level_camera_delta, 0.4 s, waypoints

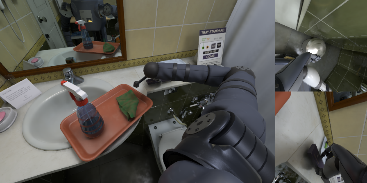R 127 434 580, 57 78 25, -32 -7 94, 18, tips 15 24 124, 15 68 126, 7 45 63, -10 42 56, -22 42 51. L -321 802 -100, 3 20 98, 48 -86 16, 96, tips 15 12 123, 21 -106 124, 4 -106 125, -13 -107 122, -28 -104 102. Base. Head -44 43. Camera 1285, 0 68 73, 100 0 0

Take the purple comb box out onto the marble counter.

R499517498499500500486t500507499i501493498m500500500r500501501l501500500 L500500500 B500500500 E501500
